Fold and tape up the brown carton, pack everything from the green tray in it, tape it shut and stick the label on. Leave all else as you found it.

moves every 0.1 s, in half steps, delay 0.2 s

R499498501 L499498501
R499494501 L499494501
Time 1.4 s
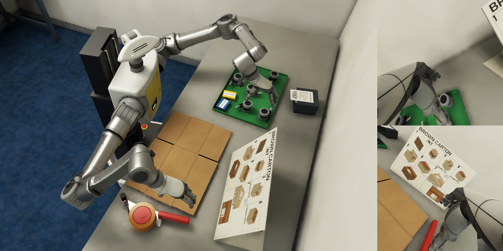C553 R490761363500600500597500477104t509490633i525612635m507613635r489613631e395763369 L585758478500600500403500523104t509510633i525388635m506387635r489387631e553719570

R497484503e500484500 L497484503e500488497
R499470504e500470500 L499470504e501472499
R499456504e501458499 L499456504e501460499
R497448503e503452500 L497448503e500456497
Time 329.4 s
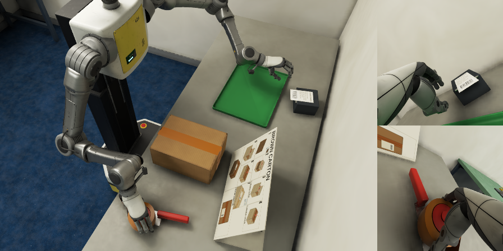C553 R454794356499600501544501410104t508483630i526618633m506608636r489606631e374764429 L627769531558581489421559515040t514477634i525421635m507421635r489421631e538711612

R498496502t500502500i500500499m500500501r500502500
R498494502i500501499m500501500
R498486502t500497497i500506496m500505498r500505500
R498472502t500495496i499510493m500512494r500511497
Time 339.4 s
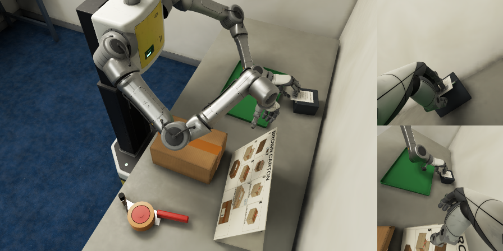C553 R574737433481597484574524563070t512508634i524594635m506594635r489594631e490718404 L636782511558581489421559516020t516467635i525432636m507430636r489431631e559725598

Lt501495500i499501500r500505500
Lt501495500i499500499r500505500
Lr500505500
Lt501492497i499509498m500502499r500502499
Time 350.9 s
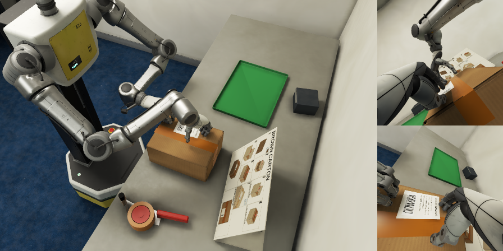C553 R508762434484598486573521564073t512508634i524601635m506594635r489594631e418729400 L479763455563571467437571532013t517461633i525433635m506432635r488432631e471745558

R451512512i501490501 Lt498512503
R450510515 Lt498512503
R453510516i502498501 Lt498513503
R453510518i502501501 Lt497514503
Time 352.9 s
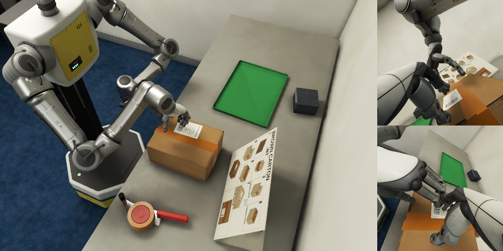C553 R484751441482597484573524564071t512508634i526596635m507594636r489594631e407735394 L478750456562571468437570533069t510503633i525418635m506418635r488417631e473743556

R472432440e480430431 L461422516t502488501e447548476
R472430440e476428432 L476452511e466530483
R473438445 Le488510495
R485464469
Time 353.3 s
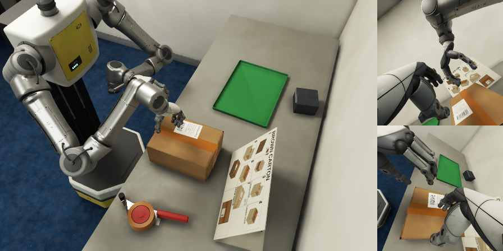C553 R478736428482597484573524564070t512508634i525594635m506594635r489594631e404723382 L470733459562571467437570533061t512489634i525412635m506412635r488411631e466750552

R496488493
L499500502
hold
hold
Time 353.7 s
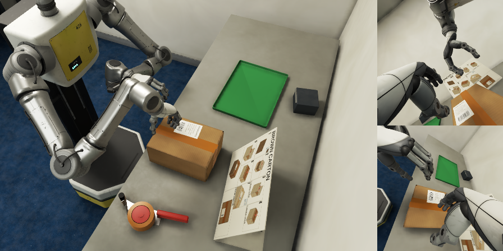C553 R476730422482597484573524564070t512508634i525594635m506594635r489594631e401716375 L470732459563571468437571533060t512487634i525412635m506412635r488411631e464751551

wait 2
R499500502
hold
L497498503
R497498503
hold
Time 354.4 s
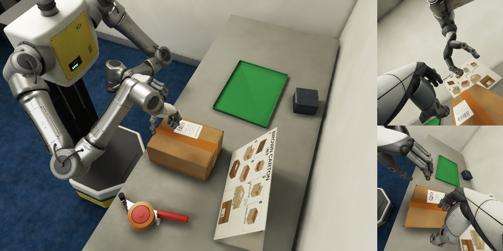C553 R476730422482597484573524564070t512508634i525594635m506594635r489594631e401716375 L470732459563571468437571533060t512487634i525412635m506412635r488411631e464751551

hold
hold
hold
hold
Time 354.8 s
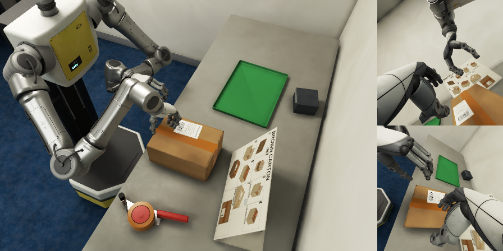C553 R475730422482597484573524564070t512508634i525594635m506594635r489594631e401716375 L470732459563571468437571533060t512487634i525412635m506412635r488411631e464751550

hold
hold
hold
hold
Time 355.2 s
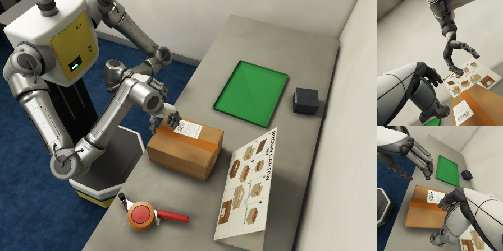C553 R475730422482597484573524564070t512508634i525594635m506594635r489594631e401716375 L470732459563571468437571533060t512487634i525412635m506412635r488411631e464751550

hold
hold
hold
hold
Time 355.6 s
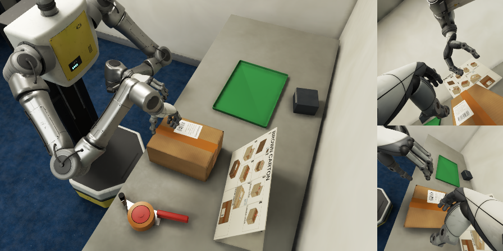C553 R475730422482597484573524564070t512508634i525594635m506594635r489594631e401716375 L470732459563571468437571533060t512487634i525412635m506412635r488411631e464751550

done
